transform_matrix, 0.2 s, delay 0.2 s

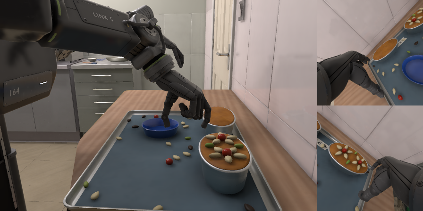R 564 -104 1087, 0 0 -100, 100 1 0, 45, tips 13 -1 103, 13 76 101, 5 36 63, -8 34 56, -18 33 51. L 452 346 1154, 0 0 -100, -100 0 0, 81, tips 13 10 103, 18 -89 104, 3 -90 105, -11 -90 102, -24 -88 86. Base. Camera 607 -600 1273, -19 94 -28, 98 19 -2
right matrix: -0.006 1.000 -0.003 0.564 1.000 0.006 -0.003 -0.104 -0.003 -0.003 -1.000 1.087; gripper: 0.045; thumb: 0.013 -0.001 0.103; index: 0.013 0.076 0.101; middle: 0.005 0.036 0.063; ring: -0.008 0.034 0.056; little: -0.018 0.033 0.051
left matrix: 0.000 -1.000 -0.002 0.452 -1.000 0.000 -0.002 0.346 0.002 0.002 -1.000 1.154; gripper: 0.081; thumb: 0.013 0.010 0.103; index: 0.018 -0.089 0.104; middle: 0.003 -0.090 0.105; ring: -0.011 -0.090 0.102; little: -0.024 -0.088 0.086
base: 0.000 0.000 0.000

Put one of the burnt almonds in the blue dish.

right matrix: -0.082 0.997 0.002 0.598 0.997 0.082 -0.005 -0.117 -0.005 0.002 -1.000 1.063; gripper: 0.019; thumb: 0.014 0.018 0.090; index: 0.014 0.059 0.091; middle: 0.006 0.037 0.063; ring: -0.008 0.034 0.055; little: -0.017 0.033 0.050
left matrix: 0.000 -1.000 -0.002 0.452 -1.000 0.000 -0.001 0.345 0.001 0.002 -1.000 1.154
